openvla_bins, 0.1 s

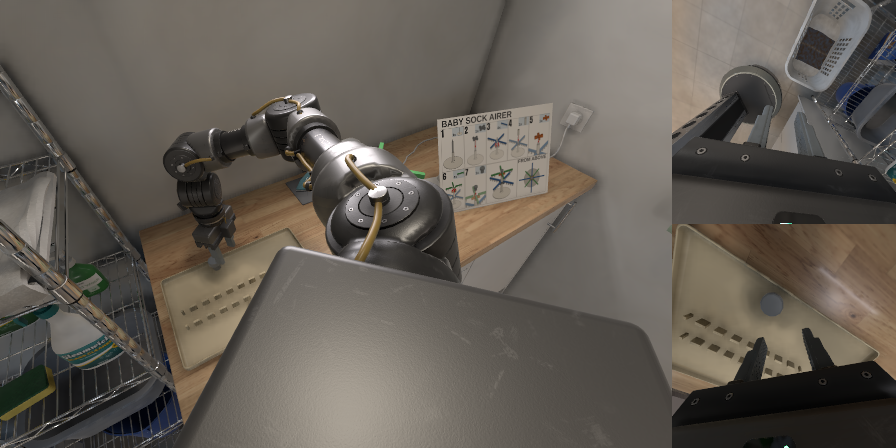R -292 72 817, 0 70 71, 23 -70 68, 50. L -361 543 310, 0 70 72, -70 -51 50, 32. Head -74 46. Camera 1625, 0 -70 -72

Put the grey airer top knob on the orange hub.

121 129 128 128 128 128 116 128 128 128 128 128 128 74 128 128
